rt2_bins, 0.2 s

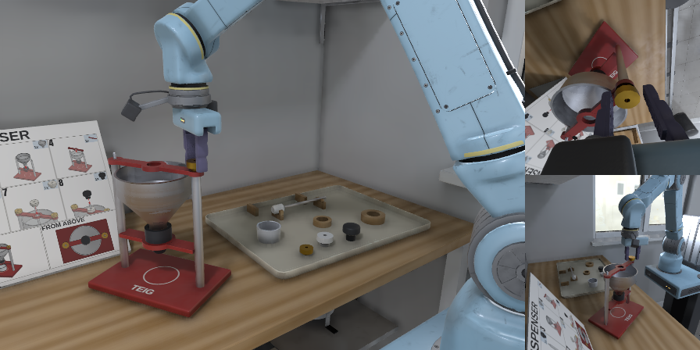R 513 190 250, 0 0 -100, -99 10 0, 37. Base. Camera -119 508 441, 77 -57 -30, -59 -81 1

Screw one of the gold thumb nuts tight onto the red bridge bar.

0 127 134 128 128 128 213 124 128 128 128
